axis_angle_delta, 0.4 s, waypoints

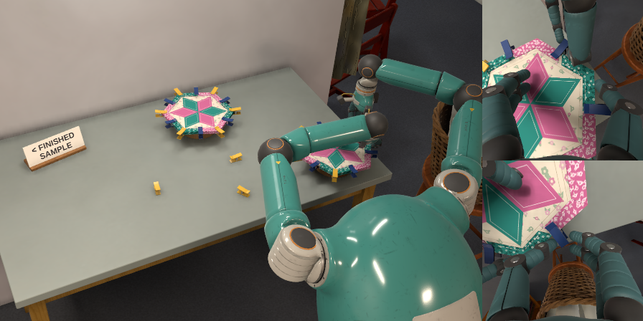R 569 -287 873, 1 0 -100, 96 -28 1, 18, tips 0 -17 145, 12 18 147, -12 18 146. L 510 -239 880, 57 -26 -78, -55 -82 -13, 100, tips 0 59 146, 12 -57 147, -12 -59 147. Base. Camera -693 833 2182, 65 -36 -67, -45 -89 5

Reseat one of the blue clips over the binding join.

right position: 0.1 0.2 -0.1; rotation: -0.10 0.85 0.52 0.3; gripper: 0.5; thumb: 0.0 0.6 0.1; index: 0.0 -0.7 0.0; middle: 0.0 -0.8 0.0
left position: 0.0 0.0 -1.1; rotation: -0.65 0.76 0.07 2.6; gripper: 8.6; thumb: 0.0 -0.1 0.0; index: 0.0 0.0 0.0; middle: 0.0 1.8 0.2
base: 0.0 0.0 0.0
